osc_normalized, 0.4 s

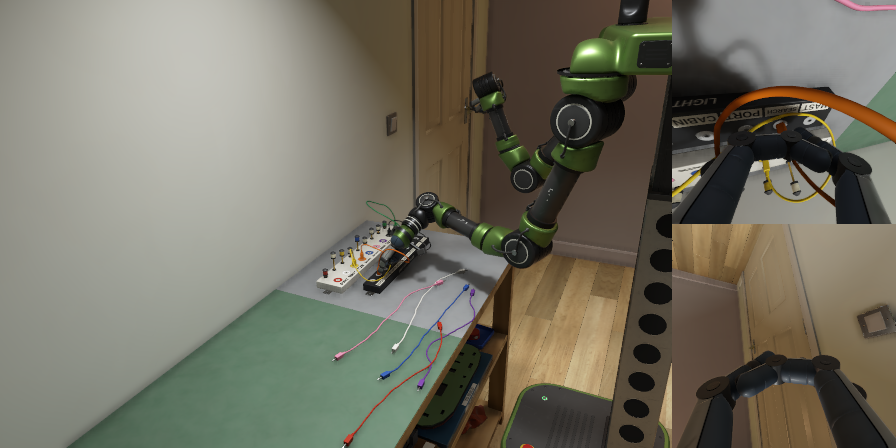R 539 -508 1213, 57 -63 -53, 78 62 9, 0, tips 0 -17 145, 12 -21 97, -12 20 147. L 619 191 853, 45 28 -85, -2 95 30, 0, tips 0 18 146, 12 21 97, -12 -20 146. Base. Camera -52 1500 1624, 50 -78 -39, -85 -52 -7

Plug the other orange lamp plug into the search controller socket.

[0.000, 0.000, 0.000, 0.000, 0.000, 0.000, 1.00, 0.000, 0.000, 0.000, 0.000, 0.000, 0.000, 0.000, 0.000, 0.000, -0.058, -0.086, 0.185, -0.420, -0.041, 0.000, 1.00, 0.000, 0.000, 0.000, 0.000, 0.000, 0.000, 0.000, 0.000, 0.000, 0.000, 0.000, 0.000]
